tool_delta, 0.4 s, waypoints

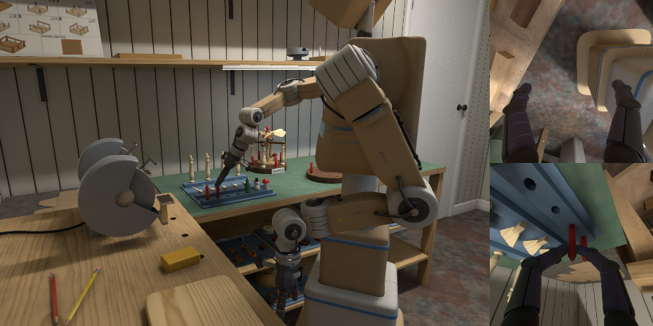R -112 399 1261, -49 87 11, -22 0 -98, 9, tips 0 -12 145, 0 14 146. L 96 559 696, 0 100 0, 40 0 92, 126, tips 0 75 146, 0 -74 147. Base. Camera 1263, 0 24 97, 100 1 0

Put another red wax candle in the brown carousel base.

R487499478500500500491t500509496i500486494 L500500500500500500500 B500500500
